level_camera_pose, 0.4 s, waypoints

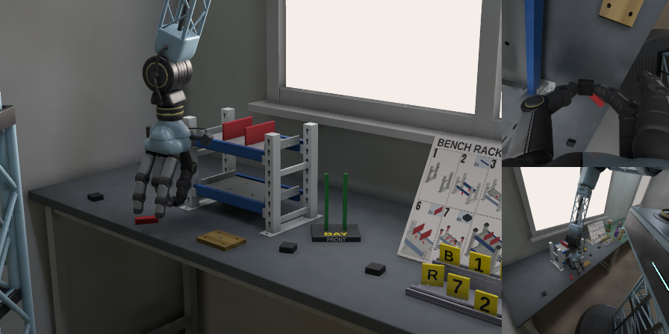R -178 538 1679, 2 100 2, -51 2 -86, 25, tips 0 -24 175, 30 98 175, 0 23 177, -30 94 176. Camera 604, 0 27 96, 100 1 0
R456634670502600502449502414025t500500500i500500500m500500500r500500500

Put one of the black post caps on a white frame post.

R452617672501600502484502401010t500508497i500497501m500487496r500501500
